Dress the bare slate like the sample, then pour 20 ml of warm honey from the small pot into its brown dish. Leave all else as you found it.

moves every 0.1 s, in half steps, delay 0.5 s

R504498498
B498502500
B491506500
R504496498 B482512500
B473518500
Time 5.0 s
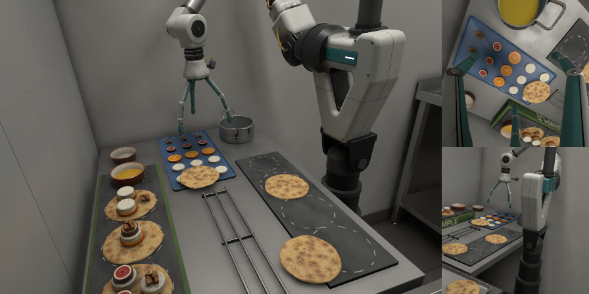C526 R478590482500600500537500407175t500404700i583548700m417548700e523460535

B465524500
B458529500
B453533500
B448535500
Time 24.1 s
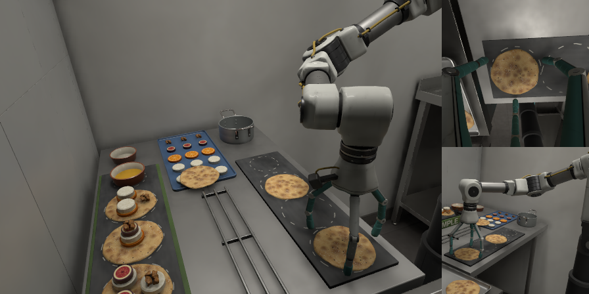C526 R557617367500600500526500597137t500425699i565537700m434538699e570541455

R464498628502502500500
R464500628500504500500
R466500624
R467500618
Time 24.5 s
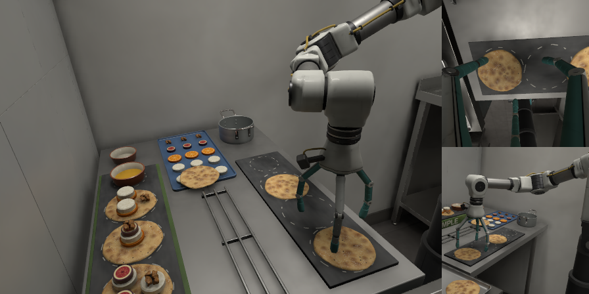C526 R554613376500600499526501597137t500425699i565537700m434538699e567539468

R472502607502502500500
R477504591
R483508570
R487510549
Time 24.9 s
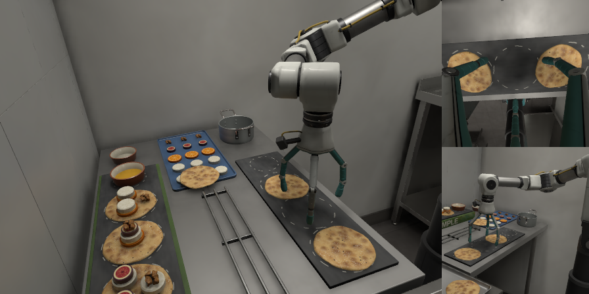C526 R547613399500600500528500596137t500425699i565537700m434538699e567537486

R493508531
hold
hold
hold
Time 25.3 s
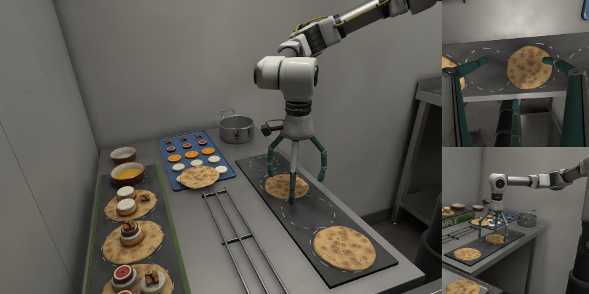C526 R542614417500600500529500596137t500425699i565537700m434538699e570535502

hold
R500508498
R498520498
R498526498
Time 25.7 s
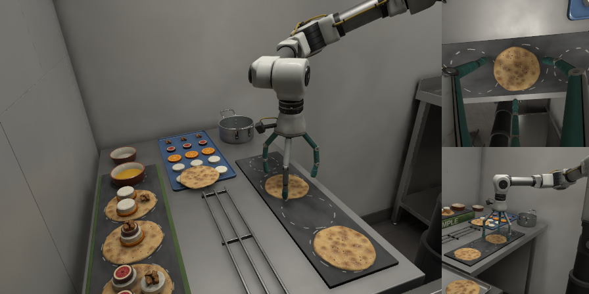C526 R540615424500600500529500596137t500425699i565537700m434538699e572534507

R500524500
hold
R502506500
hold
hold
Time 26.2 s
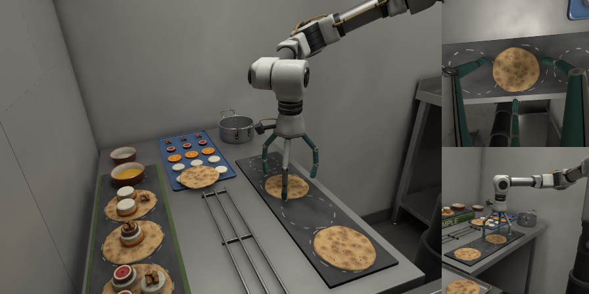C526 R539617424500600500529500596137t500425699i565537700m434538699e572534506

Rt500503500i498499500m504498500
Rt500509500i493496500m509495500
Rt500513500i490494500m512493501
Rt500511500i489494500m511494501
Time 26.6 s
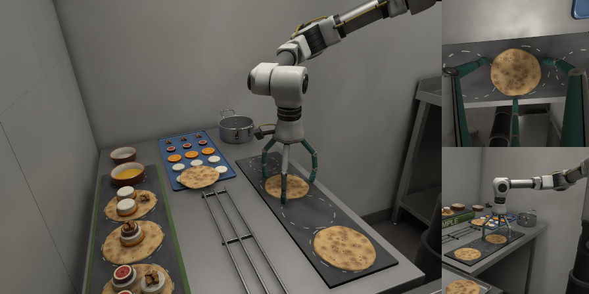C526 R539620424500600500529500596137t500425699i564537700m434538699e572535506

Ri495497500m506496501
Rt500502500i498499500m502499500
Rt500505501i493496501m507496501
hold
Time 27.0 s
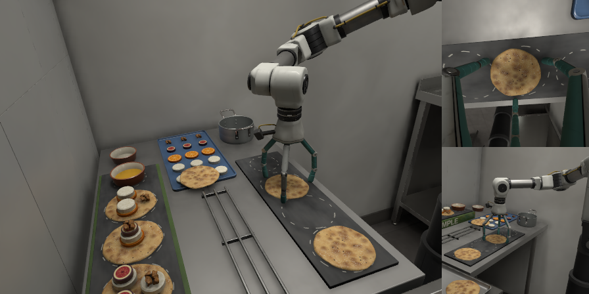C526 R539620424500600500529500596128t500431699i562536699m439535699e572535506

R502498500t500505500
R502490504
R499482510500502500500
R496482518500506500500
R494490525500508500500
R496502520
R497510512
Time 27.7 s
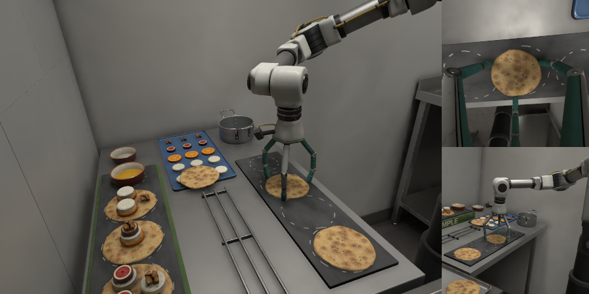C526 R539620424500600500529500596116t500438700i557533699m443533699e572535506

hold
hold
R504500500
hold
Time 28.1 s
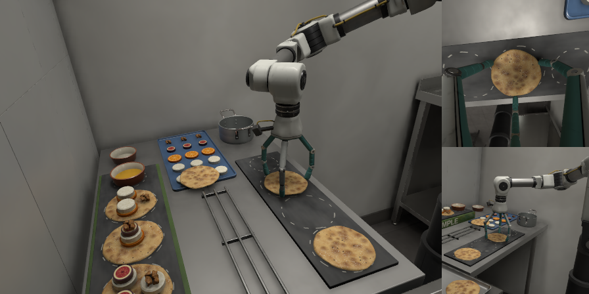C526 R538618427500600500531500595116t500438699i556533700m443533700e572534508

hold
hold
Rt500502500i497498500m503498500
R502494498t500499500i500500501m500500501
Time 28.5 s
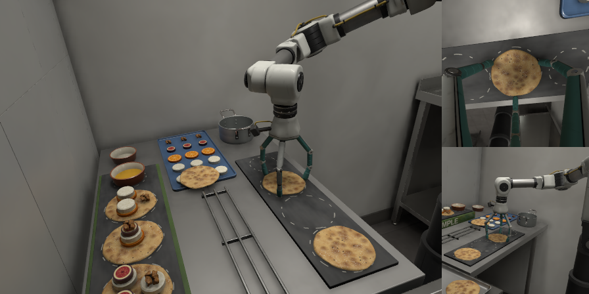C526 R537619428500600500533500595116t500438699i556533700m443533700e573535509

R502492498i501501500m499501500
R502486498t500498500i501501500m499501500
R504476498t500498500i502501500m498501500
R502466500t500497500i502501500m497501500
R502462500t500490500i507504500m493504500
R502462500t500490500
Ri504502500m497502500
